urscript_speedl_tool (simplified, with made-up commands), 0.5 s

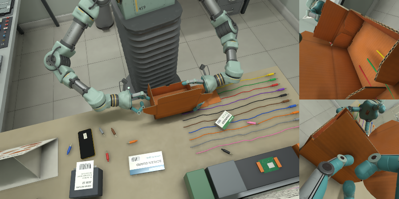R -66 838 476, 92 34 21, 33 -32 -89, 10, tips 0 0 146, 16 9 108, -17 10 109. L 132 858 520, -94 27 -21, -6 48 88, 142, tips 0 95 137, 75 -43 142, -85 -49 136. Base. Camera 944, -6 87 49, 100 7 0

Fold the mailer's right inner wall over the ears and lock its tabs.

right: speedl(in_tool([0.000, 0.000, 0.000, 0.00, 0.00, 0.00]), a=5)
right: rq_move(239)
right: set_thumb([0.000, 0.000, 0.000])
right: set_index([0.000, 0.000, 0.000])
right: set_middle([0.000, 0.000, 0.000])
left: speedl(in_tool([0.000, 0.000, 0.000, 0.00, 0.00, 0.00]), a=5)
left: rq_move(56)
left: set_thumb([0.002, -0.026, 0.013])
left: set_index([-0.019, 0.010, 0.010])
left: set_middle([0.016, 0.016, 0.011])
set_base([0.000, 0.000, 0.000])
